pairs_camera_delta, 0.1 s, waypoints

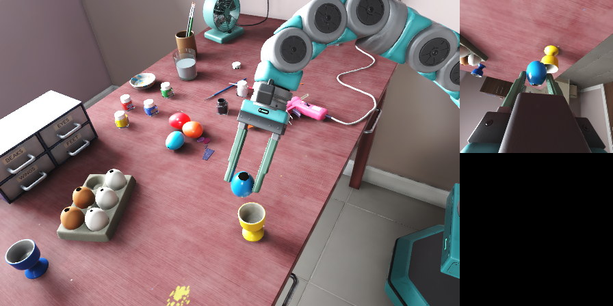R 24 49 596, -30 94 13, 91 33 -27, 43. Camera 1301, -9 -73 -68

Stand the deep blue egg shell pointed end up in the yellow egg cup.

position x=+9 y=+16 z=-22 rotation rx=-7.8 ry=+4.9 rz=-0.7 grip=-1
